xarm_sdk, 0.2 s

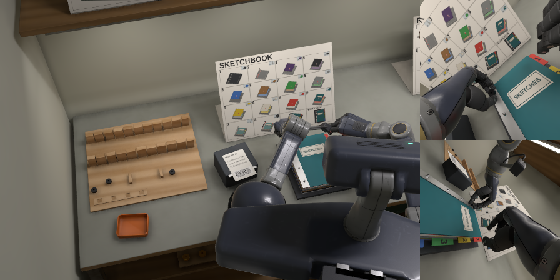R 658 27 97, 38 41 -83, 4 89 46, 9, tips 15 30 124, 15 64 126, 6 44 74, -10 40 66, -21 39 60. L 627 177 60, 0 1 -100, -96 -28 0, 12, tips 17 -33 124, 23 -60 125, 6 -60 125, -9 -40 60, -20 -39 55. Base. Camera -494 141 1422, 61 18 -77, 23 -97 -4
right.set_servo_cartesian([658.0, 26.8, 97.3, 151.2, 18.9, 167.5])
right.set_gripper_position(81)
right.move_thumb(14.9, 29.6, 124.2)
right.move_index(15.2, 63.6, 125.5)
right.move_middle(6.4, 43.8, 74.1)
right.move_ring(-9.6, 40.0, 66.2)
right.move_little(-21.3, 39.3, 59.6)
left.set_servo_cartesian([626.6, 176.7, 60.1, 179.9, 0.4, -73.5])
left.set_gripper_position(109)
left.move_thumb(16.9, -32.6, 123.8)
left.move_index(23.2, -60.0, 125.5)
left.move_middle(5.5, -59.7, 124.8)
left.move_ring(-9.5, -39.9, 60.4)
left.move_little(-20.5, -39.0, 54.6)
base.move(0.0, 0.0, 0.0)

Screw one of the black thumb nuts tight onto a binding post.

right.set_servo_cartesian([658.4, 26.6, 97.1, 151.3, 18.9, 167.5])
right.move_thumb(14.9, 29.9, 124.2)
right.move_index(15.5, 63.7, 125.7)
right.move_middle(6.4, 43.7, 74.1)
right.move_ring(-9.6, 40.0, 65.8)
right.move_little(-21.1, 39.3, 59.7)
left.set_servo_cartesian([626.3, 177.1, 58.5, 179.8, 0.4, -100.5])
left.set_gripper_position(0)
left.move_thumb(14.9, -43.6, 120.8)
left.move_index(23.2, -56.0, 123.5)
left.move_middle(5.4, -55.1, 122.9)
left.move_ring(-9.5, -40.9, 57.4)
left.move_little(-20.4, -39.0, 52.6)
base.move(-0.1, 0.1, 0.0)
